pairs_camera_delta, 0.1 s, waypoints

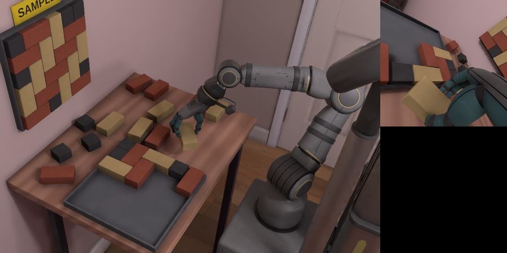R -9 16 1269, -7 75 66, -97 9 -21, 38, tips 13 13 104, 18 64 105, 4 65 105. Base. Camera 940, 7 -75 -66

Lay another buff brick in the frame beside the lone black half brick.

position x=-30 y=+38 z=-47 rotation rx=+1.2 ry=-16.3 rz=-14.2 grip=-14 thumb thumb_x=+2 thumb_y=+24 thumb_z=-6 index index_x=-1 index_y=-16 index_z=-4 middle middle_x=+0 middle_y=-10 middle_z=-2 | base forward=+0 left=+0 turn_left=+0.0
